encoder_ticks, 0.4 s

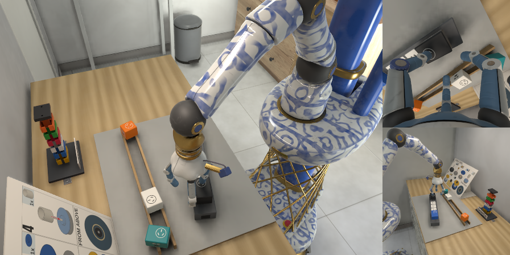R joints -1 35 -10 95 7 52 -2, 548 -48 95, -2 0 -100, 99 -16 -2, 65, tips 0 -41 147, 35 20 146, -35 21 147. Torso joints 506. Base. Camera 870 264 768, -51 -49 -71, -69 72 0
2031,2444,1935,3128,2132,2637,2026,65,0,-41,147,35,20,146,-35,21,147,506,0,0,2048

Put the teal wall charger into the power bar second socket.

1999,2522,1892,2967,2170,2720,2225,64,0,-40,147,35,20,146,-34,20,147,506,0,0,2048
